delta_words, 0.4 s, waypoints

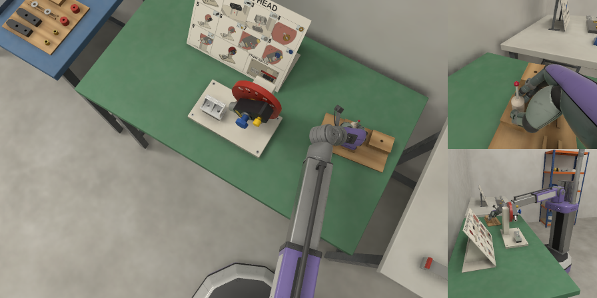R 454 1152 408, 25 78 58, 92 0 -40, 21, tips 15 26 122, 24 64 123, 6 62 124, -9 32 78, -18 33 70. Base. Camera 1201, -1 96 27, 100 1 0

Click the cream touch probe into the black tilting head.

R right 0 close 16t500506499i500496500m500495498r500500500l501500500
